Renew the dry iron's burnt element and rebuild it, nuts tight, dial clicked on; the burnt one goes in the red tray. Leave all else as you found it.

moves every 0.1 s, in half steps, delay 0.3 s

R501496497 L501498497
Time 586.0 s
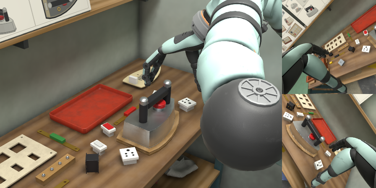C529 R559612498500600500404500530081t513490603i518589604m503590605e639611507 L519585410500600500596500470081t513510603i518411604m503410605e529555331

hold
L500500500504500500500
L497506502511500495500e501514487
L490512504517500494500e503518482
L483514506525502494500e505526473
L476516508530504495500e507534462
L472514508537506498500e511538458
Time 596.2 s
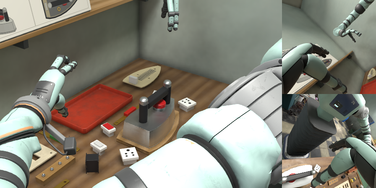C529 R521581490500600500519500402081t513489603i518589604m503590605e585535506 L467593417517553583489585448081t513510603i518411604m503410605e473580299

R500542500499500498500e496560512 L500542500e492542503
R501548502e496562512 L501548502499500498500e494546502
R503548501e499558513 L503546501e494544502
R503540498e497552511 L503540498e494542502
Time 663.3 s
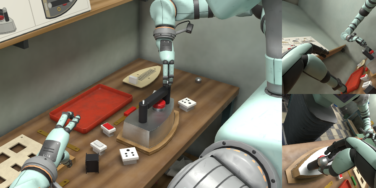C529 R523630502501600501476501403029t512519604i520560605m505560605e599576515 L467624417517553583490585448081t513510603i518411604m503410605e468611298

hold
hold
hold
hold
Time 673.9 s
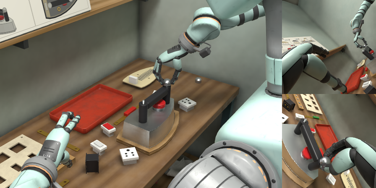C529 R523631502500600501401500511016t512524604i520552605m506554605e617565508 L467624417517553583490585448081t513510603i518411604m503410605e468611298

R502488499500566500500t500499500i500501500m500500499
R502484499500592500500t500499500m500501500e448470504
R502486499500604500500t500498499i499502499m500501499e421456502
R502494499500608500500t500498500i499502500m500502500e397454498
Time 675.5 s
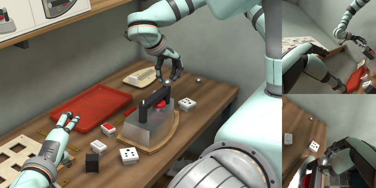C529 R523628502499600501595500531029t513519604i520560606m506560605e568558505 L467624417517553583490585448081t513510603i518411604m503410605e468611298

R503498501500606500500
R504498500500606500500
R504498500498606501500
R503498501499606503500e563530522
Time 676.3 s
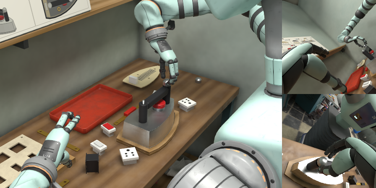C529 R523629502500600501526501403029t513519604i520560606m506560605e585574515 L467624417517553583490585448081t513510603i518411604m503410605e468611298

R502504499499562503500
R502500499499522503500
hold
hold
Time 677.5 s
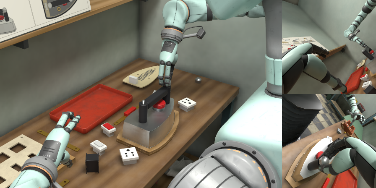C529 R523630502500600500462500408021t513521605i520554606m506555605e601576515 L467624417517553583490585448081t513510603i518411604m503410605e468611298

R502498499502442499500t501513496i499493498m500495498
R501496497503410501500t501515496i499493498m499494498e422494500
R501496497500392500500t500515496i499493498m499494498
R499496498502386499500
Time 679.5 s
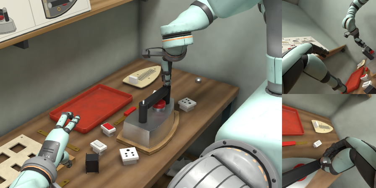C529 R523630502500600500482500598015t511525604i521551605m505555605e588553508 L467624416517553583490585448081t513510603i518411604m503410605e468610298

R503496498498388501500
R503492498498390501500
R503490501499410503500
R503492501499452506500
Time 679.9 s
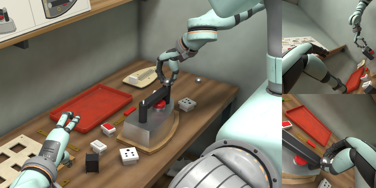C529 R523630502502600500414501550015t512525604i520551605m505554605e611562509 L467624417517553583490585448081t513510603i518411604m503410605e468610298

R502494499
hold
hold
Rt502513496
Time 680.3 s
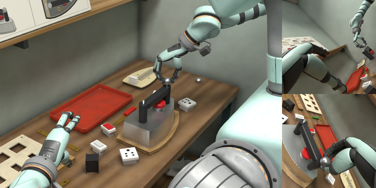C529 R523629502500600501401500511015t512525604i520551605m505554605e617564508 L467624417517553583490585448081t513510603i518411604m503410605e468610298

R502496499
R502480499
R502462499500504500500
R508456509500526500500
R515458524500552500500
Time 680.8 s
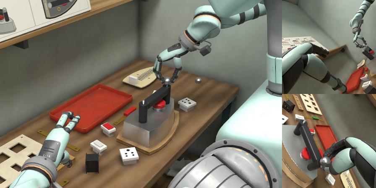C529 R523629502500600500401500511015t512525604i520551605m505554605e618564508 L467624417517553583490585448081t513510603i518411604m503410605e468610298

R520466535500576500500
R525476543500596500500
R525484548500606500500e468476501
R524490549502608499500e450466503
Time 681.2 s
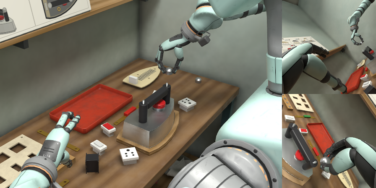C529 R525620505500600500407500537015t512525604i520551605m505554605e620564507 L467624417517553583490585448081t513510603i518411604m503410605e468610298

R525492551503608498500e438464503
R526496550502608499500e431464503
R527504547502608499500e426468502
R527514547502606499500
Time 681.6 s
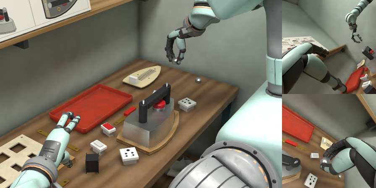C529 R531618516499600499461501592015t512525604i520551605m505554605e612559507 L467624417517553583490585448081t513510603i518411604m503410605e468611298

R526532550501606497500
R526550550501606497500
R525576543502596499500
R521598537502578499500
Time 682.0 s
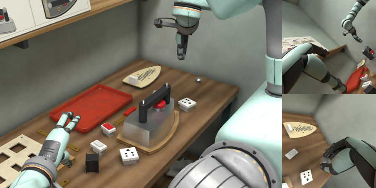C529 R536620527499600499539501592015t512525604i520551605m505554605e597555508 L467624417517553583490585448081t513510603i518411604m503410605e468611298

R516608525502556499500
R511608514502534499500
R507592507501518502500
R504572502
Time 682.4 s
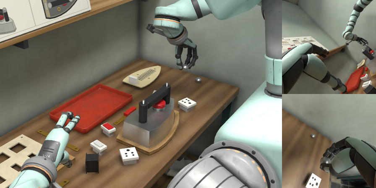C529 R541639536500600500588500548015t512525604i520551605m505554605e585565512 L467624417517553583490585448081t513510603i518411604m503410605e468611298

R502552499501502502500
R502534499
R502518499
hold
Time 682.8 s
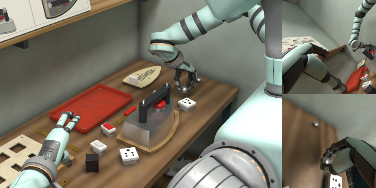C529 R542659538500600500593500536015t512525604i520551605m505554605e580576515 L467624417517553583490585448081t513510603i518411604m503410605e468611298

hold
hold
Rt501508498i499496499m500496498
Rt500501500i500499500m500499500
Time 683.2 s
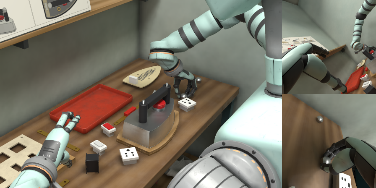C529 R542662538500600500593500536015t512525604i520551605m505554605e579577515 L467624417517553583490585448081t513510603i518411604m503410605e468611298

Rt500499500i500501500m500501500
Rt500499500i500502500m500502500
Rt500498500i500502500m500502500
Rt500498500i500503500m500503500
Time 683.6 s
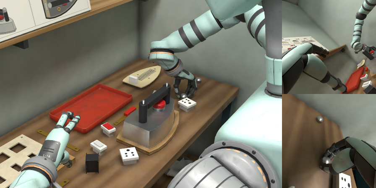C529 R542662538500600500593500536018t512523604i520552605m505555605e579577515 L467624417517553583490585448081t513510603i518411604m503410605e468611298

Rt500492500i500509500m500507500
Rt500493500
Ri500507500m500505500
hold
Ri500502500
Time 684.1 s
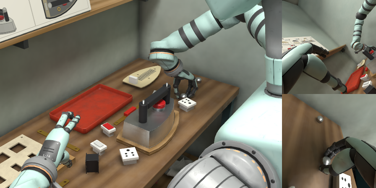C529 R542662538500600500593500536030t512517604i520560605m505561605e579577515 L467624417517553583490585448081t513510603i518411604m503410605e468611298

hold
R502490499
R502470499
R501446497
R500418493500502500500
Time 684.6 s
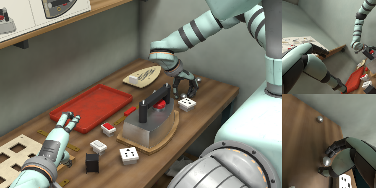C529 R542662538500600500593500536036t512515604i520563605m505563605e580577515 L467624417517553583490585448081t513510603i518411604m503410605e468611298

R495398484500508500500
R486394471499516498500
R477400453499526498500
R465418432500538500500
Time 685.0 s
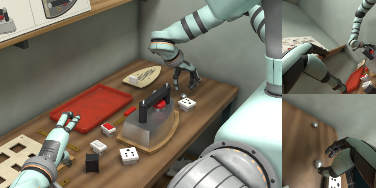C529 R541649537499600501594501535036t512515604i520564605m505563605e583568513 L467624417517553583490585448081t513510603i518411604m503410605e468611298

R454438416499548498500
R448460403499554498500
R448476398499556498500
R447482397497558499500
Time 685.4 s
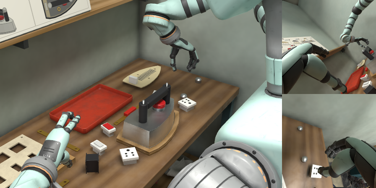C529 R533628523499600501600501508036t512515604i520564605m505563605e578560509 L467624417517553583490585448081t513510603i518411604m503410605e468611298

R448488398498556501500
R449502404498554501500
R459516420497546499500
R475528449496530500500
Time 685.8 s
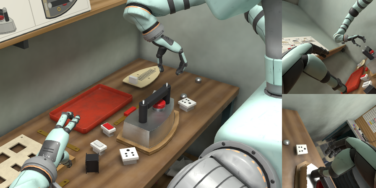C529 R523624503500600501596501471036t512515604i520564605m505563605e568563508 L467624417517553583490585448081t513510603i518411604m503410605e468611298

R490530476497516502500
R498518489
hold
hold
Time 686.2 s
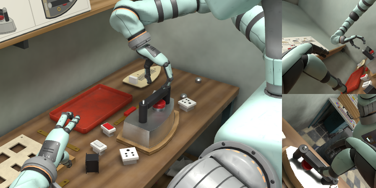C529 R515628489500600501584500446036t512515604i520564605m505563605e563572509 L467624416517553583490585448081t513510603i518411604m503410605e468611298

R503512501
R504528502
R506528501
R504522500
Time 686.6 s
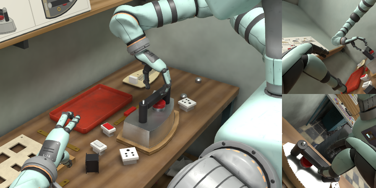C529 R514630488500600500583500445036t512515604i520564605m505563605e563573509 L467624416517553583490585448081t513510603i518411604m503410605e468611298

R503512501
hold
hold
hold
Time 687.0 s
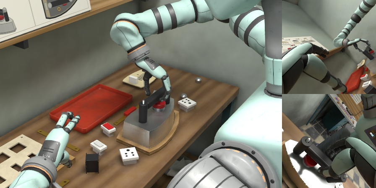C529 R515637489500600500583500445036t512515604i520564605m505563605e563576510 L467624417517553583490585448081t513510603i518411604m503410605e468611298

Rt500506500i500495500m501495500
Rt500511500i500490500m501490500
Rt500512500i500489500m500489500
Rt501501500i500499500m500500501
Rt501508498i499498499m500498499
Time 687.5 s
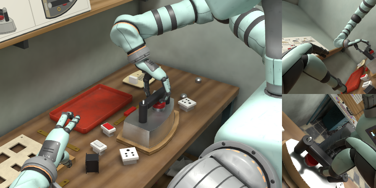C529 R515637489500600500583500445028t512519604i520560605m505559605e563576510 L467624417517553583490585448081t513510603i518411604m503410605e468611298

Rt502517494i499494497m500494496
Rt502523492i498490497m499490495
Rt502520493i499490497m499490496
R503486498t502520492i499489497m499489496
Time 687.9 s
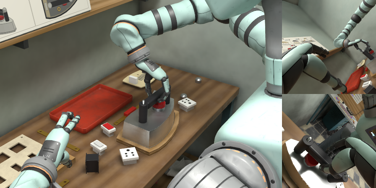C529 R515637489500600500583500445019t513524604i520556605m506556605e563576510 L467624417517553583490585448081t513510603i518411604m503410605e468611298

R503466498
R502450499
R502440499t502520493
R503436498
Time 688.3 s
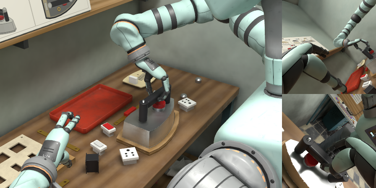C529 R515634489500600500583500445018t513525604i520556605m505555604e563575510 L467624417517553583490585448081t513510603i518411604m503410605e468611298

R504436500
R501432497
R498422494500502500500
R492418476500506500500
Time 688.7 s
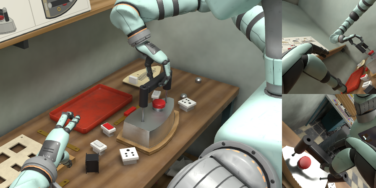C529 R515621489499600500583501445018t513525604i520555605m505555604e565567508 L467624417517553583490585448081t513510603i518411604m503410605e468611298

R483422454500510500500
R471444428499514498500
R460476407499518498500
R456502396500520500500
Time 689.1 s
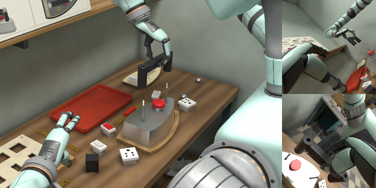C529 R512604484499600500581501441018t513525604i520555605m505555604e563559504 L467624417517553583490585448081t513510603i518411604m503410605e468611298

R454516394498522501500
R457522395498522501500
R458528396498522501500
R463546403497520502500
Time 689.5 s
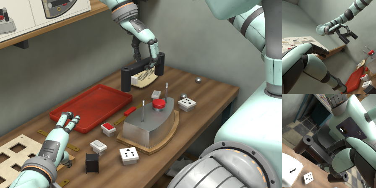C529 R502603462500600501572500430018t513525604i520555605m505555604e551564500 L467625417517553583490585448081t513510603i518411604m503410605e468611298

R468570419497516502500
R476590439498512501500
R483604459499510503500
R491610470498508504500
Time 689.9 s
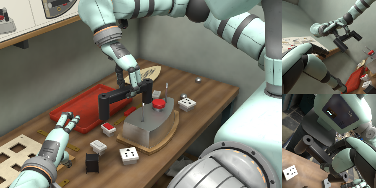C529 R493613441500600501561500421018t513525604i520555605m505555604e539574493 L467624416517553583490585448081t513510603i518411604m503410605e468611298

R495612482
R499602491
R502584496
R503562498
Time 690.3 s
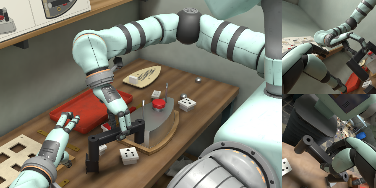C529 R490637434500600500557500418018t513525604i520555605m505555604e535588491 L467624416517553583490585448081t513510603i518411604m503410605e468611298

R503540498
R503522501501502502500
R503508501
hold
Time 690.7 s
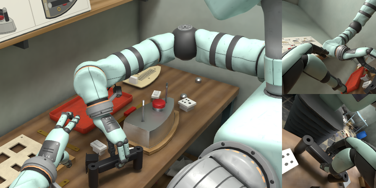C529 R490652434500600500557500418018t513525604i520555605m505555604e534597490 L467624416517553583490585448081t513510603i518411604m503410605e468611298

hold
Lt504498501i500498499
Lt528480501i501489495m500493499
Lt548454491i503481490m500483496
Rt502521492m500491497 Lt546431474i504472480m500468486
Lt517423461m500469483
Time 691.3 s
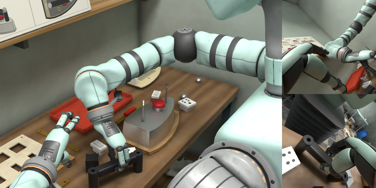C529 R490653434499600500556501417018t513525604i520555605m505555604e534597490 L467624416517553583490585448081t515510604i518411604m503410605e468611298

Lt490440465i502487488m500483489
Lm500492493
Lt487488494i500499499m500499499
Lt495503503i495517512m500517511
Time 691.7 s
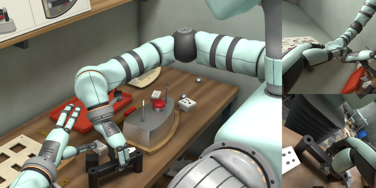C529 R490653434499600500556501417018t513525604i520555605m505555605e534597490 L467624416517553583490585448043t567437576i521386589m503378592e468611298

Lt494516510i493544521m500558514
Lt486528510i493565516m501583487
Lt476537503i497557506m502570464
Lt476533495i500534499m502536459
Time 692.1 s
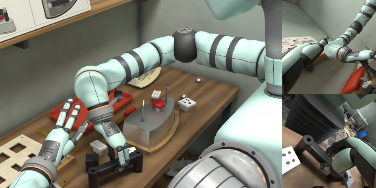C529 R490653434499600500556501417018t513525604i520555605m506555605e534597490 L467624416517553583490585448017t549417566i519393595m503383596e468611298

Lt482522495
Lt490512496i500503499m500501492
Li500503499m500500498
Rt501511497i499495499m500495499 Lt498502498i500504499
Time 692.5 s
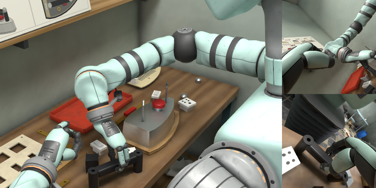C529 R490653434499600500556501417018t513525604i520555605m506555605e534597490 L467624416517553583490585448000t526454571i514454606m505463567e468611298

Rt501500500i500499500m500499500 Lt499501499
Rt500499500i500501500m500501500 Lt499501499
Rt500499500i500502500m500502500 Li500501500
Rt500499500i500502500m500503500
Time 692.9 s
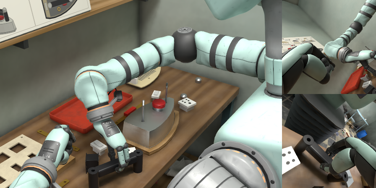C529 R490653434499600500556501417020t513523604i520556605m506556605e534597490 L467624416517553583490585448000t518462568i514459605m505463562e468611298

Rt500498500i500503500m500503500
Rt500490500i500509500m500508500
Rt500486500i500513500m500512500
Ri500510500
hold
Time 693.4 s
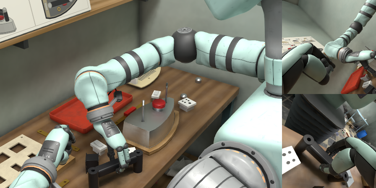C529 R490653434499600500556501417027t513520604i520560605m506560605e534598490 L467624416517553583490585448000t518463567i514460604m505463562e468611298

Ri500502500
hold
hold
hold
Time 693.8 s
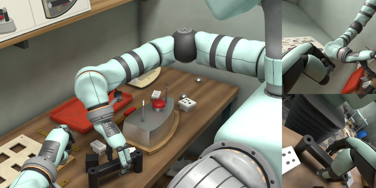C529 R490653434499600500556501417049t513508604i520570605m506570605e534598490 L467624416517553583490585448000t518463567i514460604m505463562e468611298

R503486501
R503464501
R506434506500498500500 L513498509498500501500
R510406512500494500500 L528500522492498503500
R519398533500484500500 L549502545485494502500
R531408561499470498500 L569504565479490504500
